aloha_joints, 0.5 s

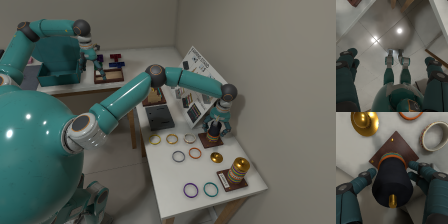R joints 134 41 115 70 68 82 12, 485 -605 68, 0 1 -100, 0 100 1, 61, tips 0 -40 145, 12 39 147, -12 38 147. L joints 135 60 -71 107 -66 99 -9, 440 80 190, 0 0 -100, 0 -100 0, 126, tips 0 75 145, 12 -74 147, -12 -74 147. Torso joints 341. Base. Camera -178 -639 758, 67 29 -69, 45 -89 6
[2.360, 1.039, -1.245, 1.873, -1.144, 1.726, -0.159, 1.00, 0.000, 0.075, 0.145, 0.012, -0.074, 0.147, -0.012, -0.074, 0.147, 2.339, 0.711, 2.006, 1.216, 1.188, 1.436, 0.216, 0.49, 0.000, -0.040, 0.145, 0.012, 0.039, 0.147, -0.012, 0.038, 0.147, 0.341, 0.000, 0.000, 0.000]

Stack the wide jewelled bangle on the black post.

[2.358, 1.038, -1.247, 1.873, -1.146, 1.724, -0.160, 1.00, 0.000, 0.075, 0.145, 0.012, -0.074, 0.147, -0.012, -0.074, 0.147, 2.446, 0.720, 1.910, 1.220, 1.120, 1.520, 0.288, 0.49, 0.000, -0.040, 0.145, 0.012, 0.039, 0.147, -0.012, 0.039, 0.147, 0.342, 0.000, 0.000, 0.000]
